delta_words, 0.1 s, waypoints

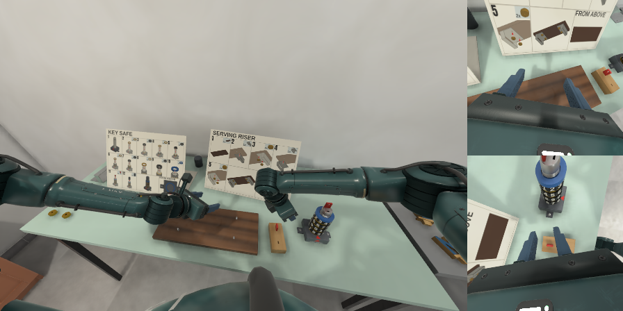R 193 487 314, 50 86 12, 24 0 -97, 33. L -97 489 364, 47 64 61, 79 -1 -61, 78. Base. Camera 1403, 0 60 80, 100 0 0

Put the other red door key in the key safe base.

R left 16 down 22 near 1 tipnear 1 cw 9 tipleft 1 L right 1 tipaway 0 B500500500
